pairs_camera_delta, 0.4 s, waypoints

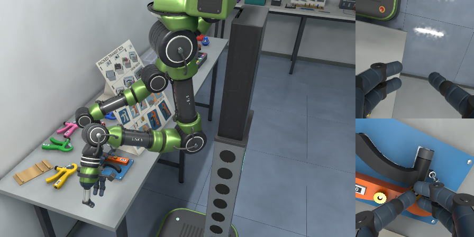R -341 177 1448, -5 82 57, -99 5 -16, 0, tips 0 -7 142, 12 7 145, -12 10 146. L -285 273 1061, -2 81 58, -22 57 -79, 33, tips 0 26 146, 12 -24 146, -12 -24 146. Base. Camera 1035, 3 -82 -57

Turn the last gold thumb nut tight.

R: position x=+1 y=+3 z=+1 rotation rx=-1.4 ry=+46.8 rz=+32.4 thumb thumb_x=+0 thumb_y=+5 thumb_z=-2 index index_x=+0 index_y=-5 index_z=-2 middle middle_x=+0 middle_y=-7 middle_z=-3 | L: position x=+0 y=+0 z=+1 rotation rx=-0.1 ry=+0.5 rz=+0.1 grip=-1 thumb thumb_x=+0 thumb_y=+0 thumb_z=-1 index index_x=+0 index_y=+0 index_z=+0 middle middle_x=+0 middle_y=+0 middle_z=+0 | base forward=+0 left=+0 turn_left=+0.0
